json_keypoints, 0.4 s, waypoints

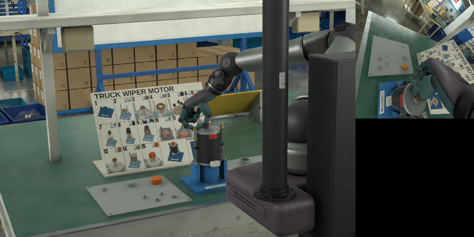R 564 62 179, 1 1 -100, 56 83 2, 0, tips 17 36 107, 18 58 109, 6 44 74, -10 40 66, -22 40 59. Base. Camera -1074 770 662, 90 -36 -24, -38 -93 -3
{"arm": {"points": [563.3, 60.5, 298.8, 558.3, 54.0, 178.6, 569.5, 70.6, 178.9], "thumb": [17.0, 36.1, 106.7], "index": [18.2, 58.0, 108.8], "middle": [6.2, 43.8, 74.1], "ring": [-10.3, 40.2, 65.8], "little": [-21.6, 39.6, 59.4]}, "base": [0.0, 0.0, 0.000]}

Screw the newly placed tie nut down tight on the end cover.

{"arm": {"points": [560.7, 60.7, 296.0, 553.9, 56.2, 175.8, 571.3, 66.1, 176.1], "thumb": [18.0, 37.9, 104.3], "index": [19.3, 52.7, 106.3], "middle": [6.2, 43.8, 71.9], "ring": [-10.3, 40.2, 63.8], "little": [-21.4, 39.5, 57.2]}, "base": [0.1, -0.2, 0.000]}
